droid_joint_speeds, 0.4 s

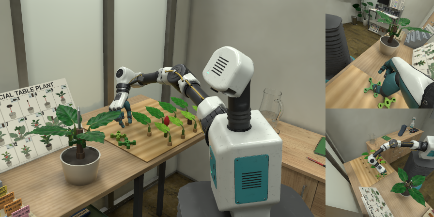R joints -36 108 47 -13 96 84, 371 -555 120, -31 22 -92, 58 82 0, 22, tips 15 21 124, 15 73 126, 7 44 74, -10 40 66, -22 39 59. Torso joints 221. Base. Camera 352 879 823, -9 -91 -40, -100 7 6

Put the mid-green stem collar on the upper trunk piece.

[-0.55, 0.07, -0.02, 0.39, -0.21, -0.31, 0.76, 0.000, 0.000, 0.000, 0.000, 0.000, 0.000, 0.000, 0.000, 0.000, 0.000, 0.000, 0.000, 0.000, 0.000, 0.000, 0.000, 0.000, 0.000, 0.000]
